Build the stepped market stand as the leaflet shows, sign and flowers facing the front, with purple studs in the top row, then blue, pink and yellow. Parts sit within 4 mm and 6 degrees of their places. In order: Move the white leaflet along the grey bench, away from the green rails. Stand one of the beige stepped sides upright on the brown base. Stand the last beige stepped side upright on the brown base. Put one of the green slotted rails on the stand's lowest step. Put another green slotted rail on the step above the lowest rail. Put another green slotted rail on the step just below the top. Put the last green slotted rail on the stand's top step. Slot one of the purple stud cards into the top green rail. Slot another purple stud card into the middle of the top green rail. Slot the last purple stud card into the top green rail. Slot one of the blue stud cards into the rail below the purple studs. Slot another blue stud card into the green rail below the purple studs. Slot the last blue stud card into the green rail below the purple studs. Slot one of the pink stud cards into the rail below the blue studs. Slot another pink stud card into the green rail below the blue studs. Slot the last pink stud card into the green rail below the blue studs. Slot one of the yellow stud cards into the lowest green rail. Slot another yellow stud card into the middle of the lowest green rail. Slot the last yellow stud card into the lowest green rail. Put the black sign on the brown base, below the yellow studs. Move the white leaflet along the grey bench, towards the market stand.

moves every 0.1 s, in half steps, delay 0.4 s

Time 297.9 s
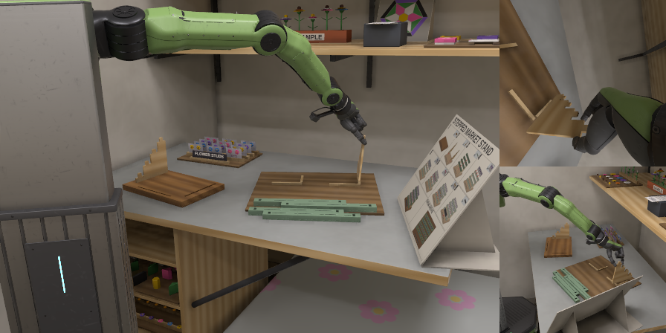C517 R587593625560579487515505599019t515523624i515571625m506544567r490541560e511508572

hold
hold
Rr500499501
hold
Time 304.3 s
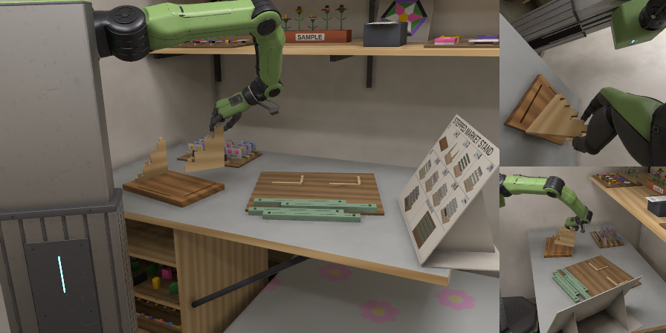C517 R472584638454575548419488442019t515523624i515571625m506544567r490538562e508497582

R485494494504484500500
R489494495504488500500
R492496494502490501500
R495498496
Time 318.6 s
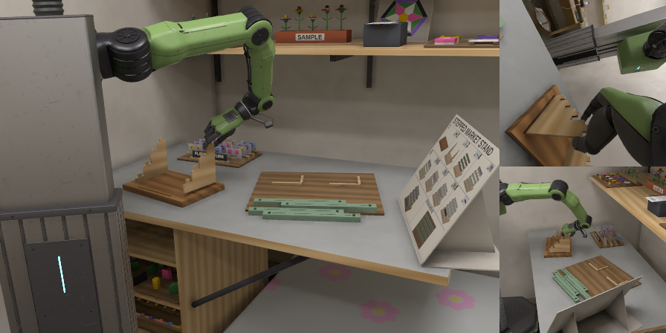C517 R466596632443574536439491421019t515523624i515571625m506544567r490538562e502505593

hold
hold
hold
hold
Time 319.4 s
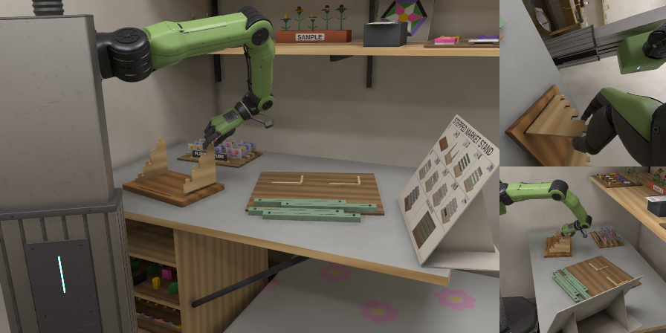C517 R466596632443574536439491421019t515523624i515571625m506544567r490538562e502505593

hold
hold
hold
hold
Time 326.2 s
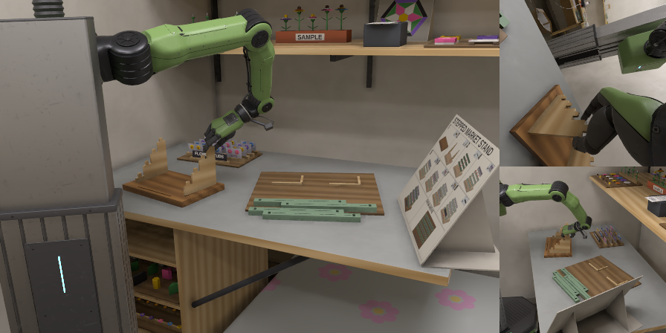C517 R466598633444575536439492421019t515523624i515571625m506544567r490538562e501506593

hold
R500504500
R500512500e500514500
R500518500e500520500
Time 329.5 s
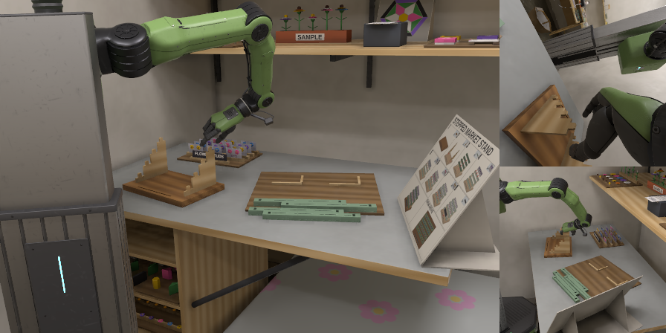C517 R466593632443573536439492421038t515510624i514583625m506543574r490540566e502502593

hold
R499492502499498502500
R499476502498498505500
R501464503496498509500
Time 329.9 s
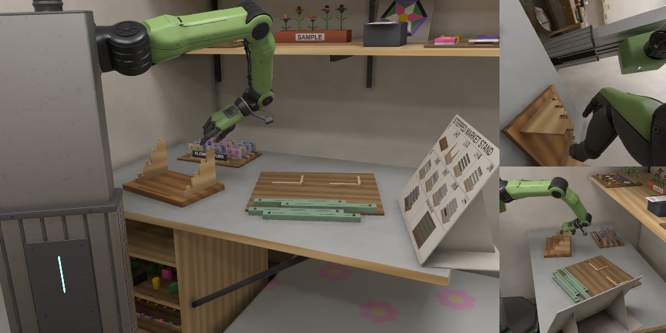C517 R466592632443573536439492421038t515510624i514583625m506543574r490540566e502501593

R502468501496498509500
R501478498498498505500
hold
hold
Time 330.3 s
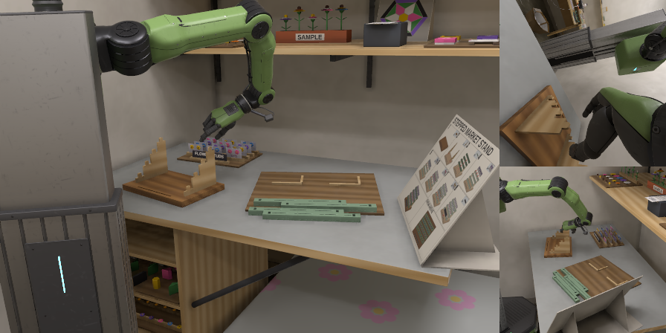C517 R466589633440572535440489421038t515510624i514583625m506543574r490540566e502500592

hold
R500498500t502501501i501503500
Rt525514500i502512499m499500511r500500504
Rt548537489i505533492m498520541r499504526
R498500499t552560472i507552477m497570549r496539552
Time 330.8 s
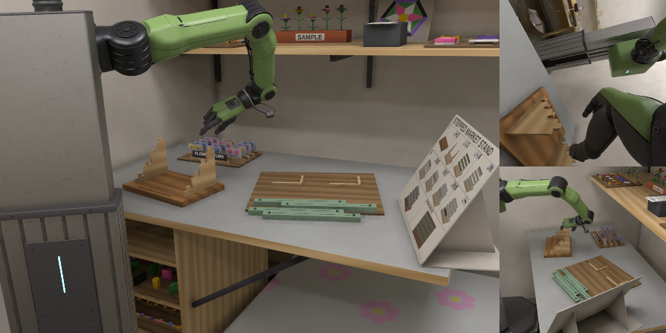C517 R466585633437570533442485420038t515510624i514583625m506543574r490540566e502500592

Rt528571457i508541479m499603520r493592537
Rt492564456i507523485m500587492r494597508
Rt482538473i505508492
Rt489514490i502503497m500511491
Rt498498502i496486512m500486509r500499500
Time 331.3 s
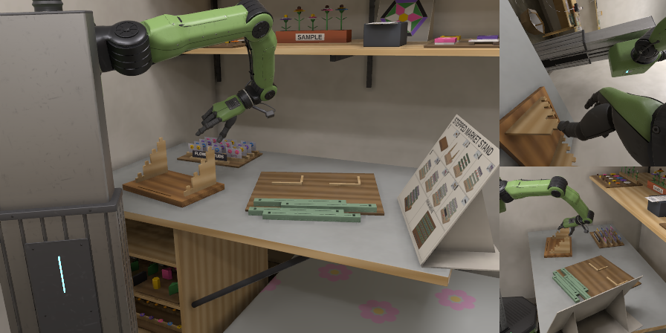C517 R466585633437570533442485420032t561542616i519615618m504562615r489544594e502500592

Rt497482511i491452526m499441518r501466516
Rt487468513i492422524m501405491r505418505
Rt474457506i496426510m502415458r506410470
Rt469458495i499455499m502453451r505437448
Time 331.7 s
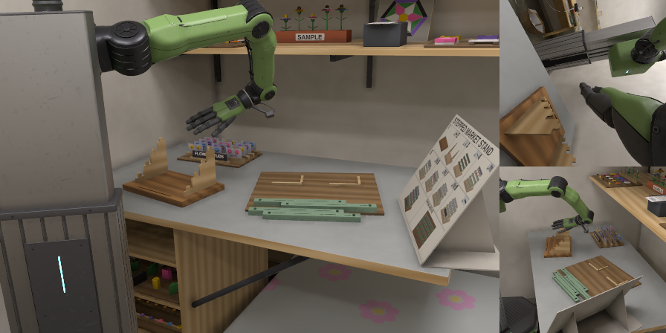C517 R466585633437570533442485420026t558602574i526639601m504648608r483640603e502500592

Ri500484497m501488471r502477461
Rt489486496i500496499r501497486
Rt495496498i499500500m500500497r501500494
R500496500t498498499i500496499
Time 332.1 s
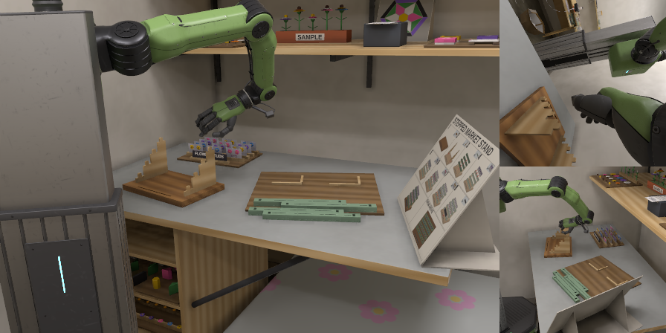C517 R466585633437570533442485420000t545574588i517569629m505555605r488562610e502500592

R500490500t498498499i501496499r500500496
R500484500e499484502
R498486499e499486502
hold
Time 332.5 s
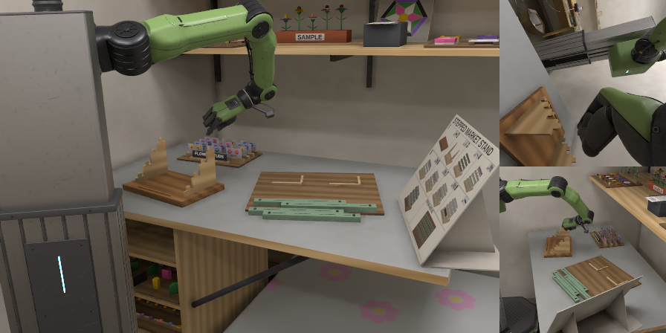C517 R466585633437570533442485420000t523546581i517552626m506543576r490540570e502500592

hold
hold
hold
R512490499494506504500
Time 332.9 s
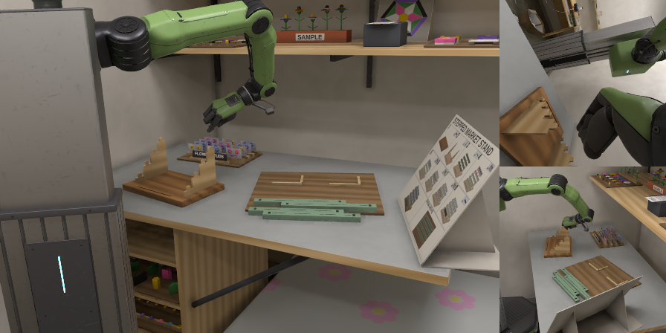C517 R466582633437571533442486420000t521544581i518548625m506544575r490540566e502497592

R523486497489512506500
R537500490486522507500
R551520483482532505500
R560536474479540504500
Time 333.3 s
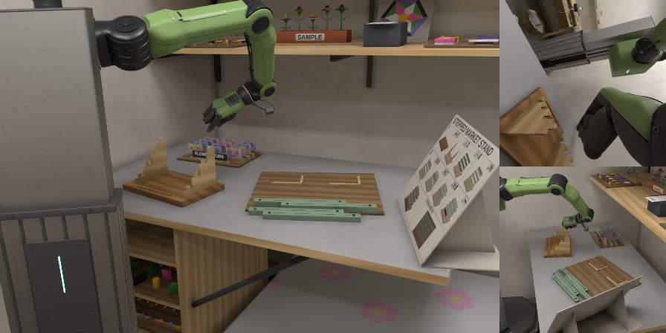C517 R466582633437571533441485420000t521544581i518548625m506544575r490540566e502497592

R562544468474544504500
R561548461474544504500
R559550456473542506500
R555550450473542508500
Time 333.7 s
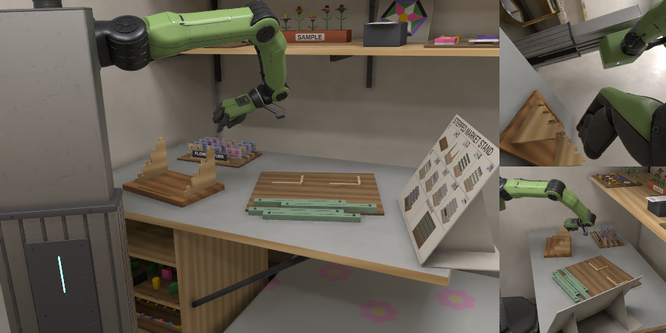C517 R476584630441572537428474436000t521544581i518548625m506544575r490540566e507502584

R553550444472542510500
R546548439471540511500
R541546435470538513500
R537548431470538513500
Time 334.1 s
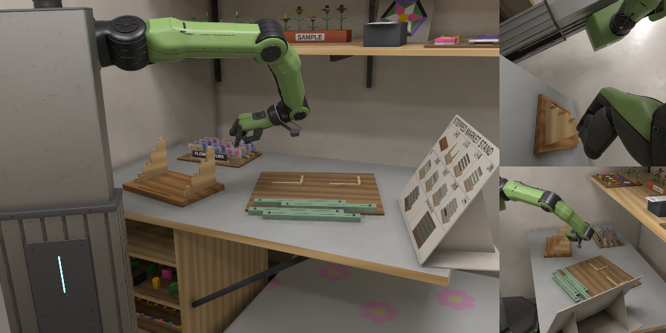C517 R489594621451578539413461470000t521544581i518548625m506544575r490540566e512513571

R531548429471538516500
R527548424470540518500
R521548426473538517500
R511546439478532510500
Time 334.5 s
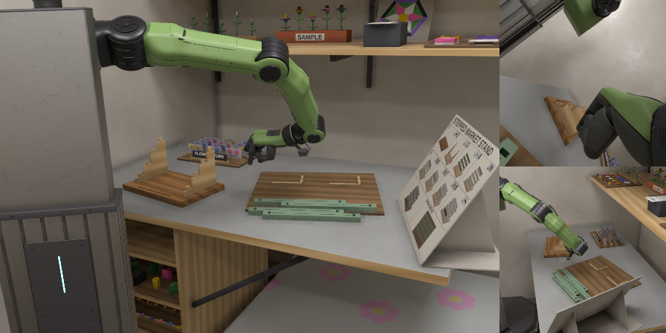C517 R500605607455582536414450507000t521544581i518548625m506544575r490540566e513524557

R504542456484524506500
R501532472491516500500
R501524487495510498500
R500512496
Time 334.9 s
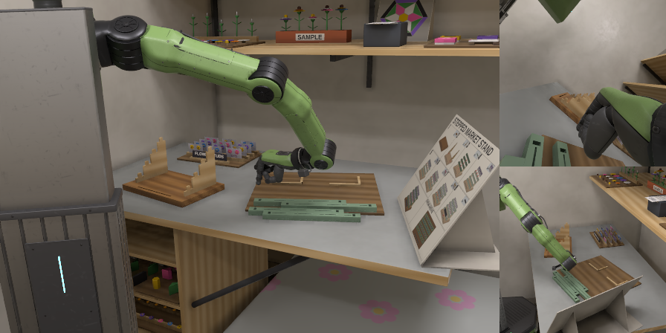C517 R505616591455583532428445542000t521544581i518548625m506544575r490540566e510534543

R500504500
hold
hold
R502500501501500498500
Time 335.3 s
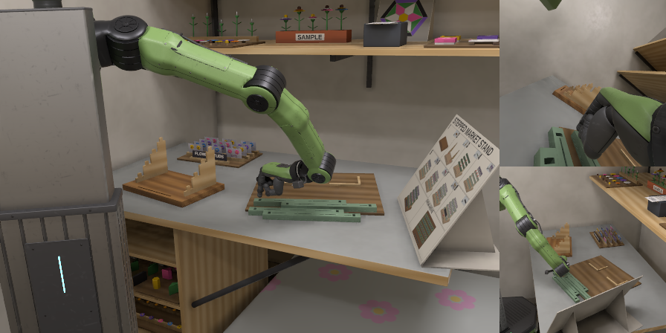C517 R505622586458585532434447553000t521544581i518548625m506544575r490540566e508538536

R504498502503498499500
R503498503
hold
hold
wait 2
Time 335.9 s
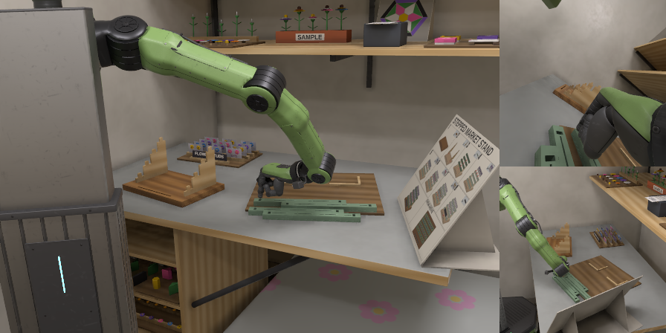C517 R506622586459585532433448553000t521544581i518548625m506544575r490540566e508538536

R500510500e500508500
R500526500e500524500
R500536500e500534500
R500534500e500534500
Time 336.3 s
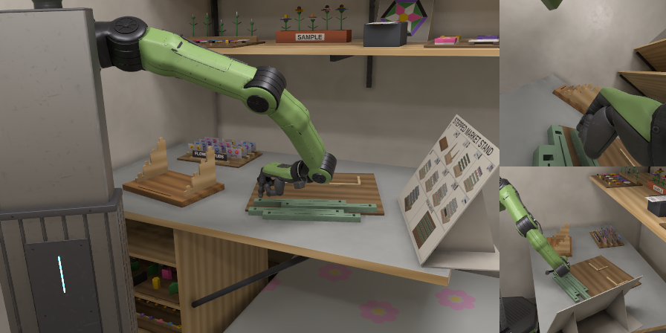C517 R506622586458585532433447552000t521544581i518548625m506544575r490540566e508539537

R500522500e500520500
Re500506500
hold
hold
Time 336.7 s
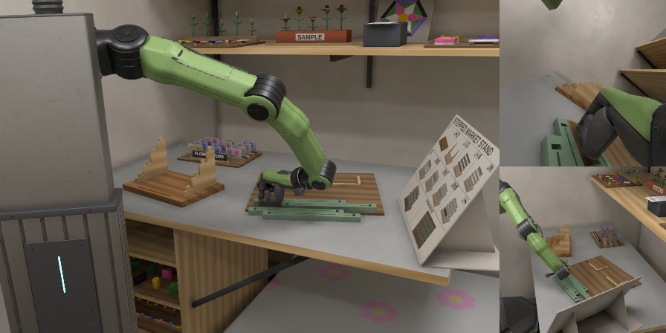C517 R506628586458585532433447552000t521544581i518548625m506544575r490540566e508544536

hold
R501500507500502500500
R504500515500504500500
R504500521500504500500
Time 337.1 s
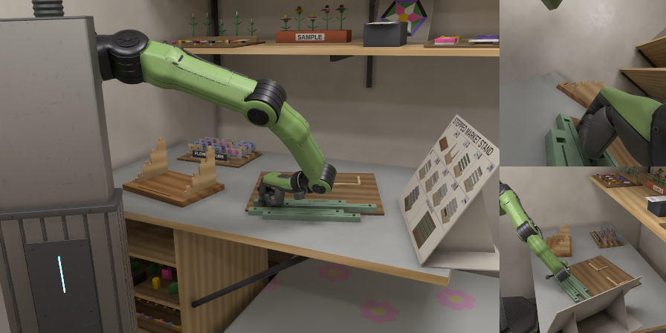C517 R506630586458585532433447552000t521544581i518548625m506544575r490540566e508546537

R503500523500506500500
R506500527500506500500
R507500529501508498500
R507500534501508498500
R506500535500510500500
